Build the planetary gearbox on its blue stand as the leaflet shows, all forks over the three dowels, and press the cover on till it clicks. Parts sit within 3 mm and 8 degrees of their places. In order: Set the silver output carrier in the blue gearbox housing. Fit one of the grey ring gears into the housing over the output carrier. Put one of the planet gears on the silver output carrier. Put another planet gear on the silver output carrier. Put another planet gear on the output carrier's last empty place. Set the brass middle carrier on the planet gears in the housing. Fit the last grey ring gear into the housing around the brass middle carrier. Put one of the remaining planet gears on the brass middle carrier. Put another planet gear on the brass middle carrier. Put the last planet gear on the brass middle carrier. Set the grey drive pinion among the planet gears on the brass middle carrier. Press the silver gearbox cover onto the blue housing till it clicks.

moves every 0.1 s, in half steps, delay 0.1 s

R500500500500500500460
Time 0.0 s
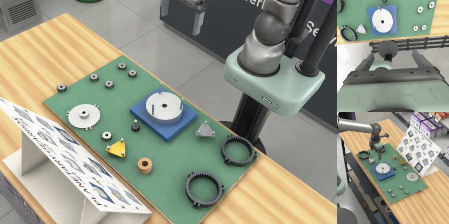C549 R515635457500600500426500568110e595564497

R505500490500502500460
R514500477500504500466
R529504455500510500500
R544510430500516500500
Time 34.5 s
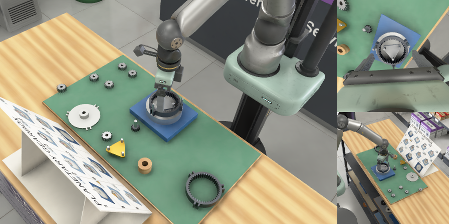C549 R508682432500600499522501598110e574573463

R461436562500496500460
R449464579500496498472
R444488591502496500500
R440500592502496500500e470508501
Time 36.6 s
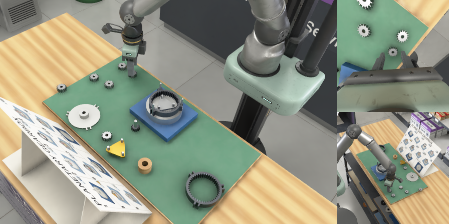C549 R480701476500600500514500599046e548583468

R502516500
R500506500
hold
R500500500500500500460
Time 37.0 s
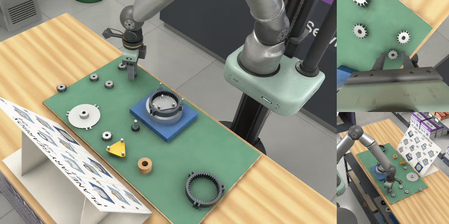C549 R480705476500600500513500599046e546585467

R500500500500500500460
R500500500500500500468
hold
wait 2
R500484500
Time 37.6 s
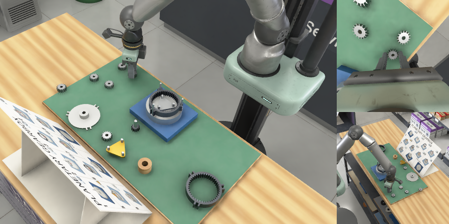C549 R480705476500600500513500599032e546585467

R500462498
R505436487500498500500
R513416473500496500500
R525416452500494500500
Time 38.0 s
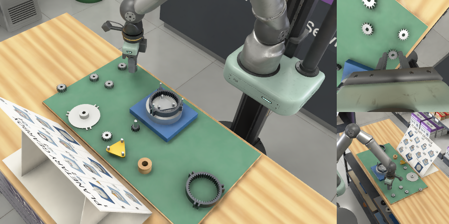C549 R480694474499600500512500599032e551581468

R533430433500492498500
R537448417500490498500
R542464410500488500500
R544478406500488500500
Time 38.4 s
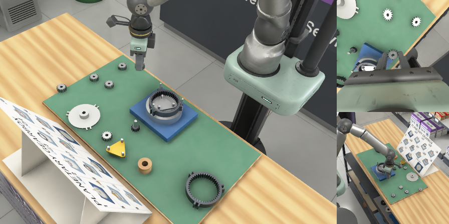C549 R489679455500600500504500600032e566574469

R544488404500488500500
R547496402498488500500
R546502406498488500500
R539516420500490500500e512508467
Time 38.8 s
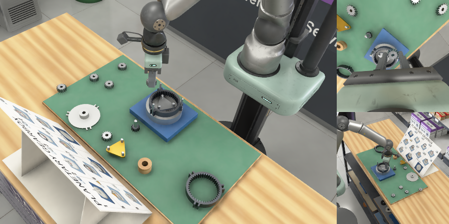C549 R499678437500600500496500600032e571573466

R529530439500492500500e504512464
R516532465
R505528488
R500518498
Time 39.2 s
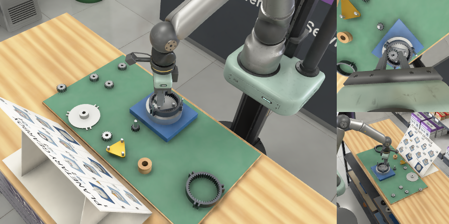C549 R504684426500600500492500600032e572575460

hold
hold
R500502500
R502508498500500498500
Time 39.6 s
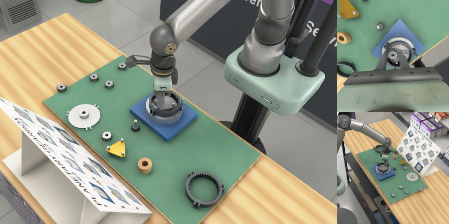C549 R504685425500600500492500600032e571576459

R502512498
R500512500
R500512500
R500512500
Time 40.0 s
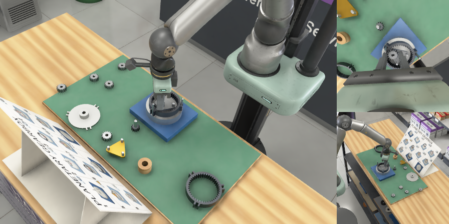C549 R504688425500600500492500600032e570576458

R500508500
R500502500
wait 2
R500500500500500500510
R500500500500500500507
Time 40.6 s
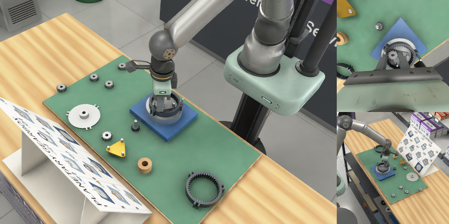C549 R504689425500600500492500600032e570577457

hold
hold
hold
hold
R500482500
